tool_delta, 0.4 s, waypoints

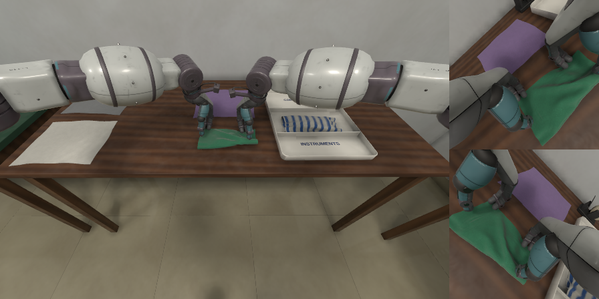R 90 490 532, 9 93 -35, -21 36 91, 50, tips 21 23 153, 30 93 155, 6 93 154. L -85 491 552, -5 93 -36, -21 -36 -91, 50, tips 21 -23 153, 30 -93 155, 6 -93 155. Base. Head 0 49. Camera 1323, 0 75 66, 100 0 0

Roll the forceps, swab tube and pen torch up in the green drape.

R500502504501500500504t500501500i500509501m500499500 L499497502500500500502t500500500i499495501m500500500 B500500500 E500500
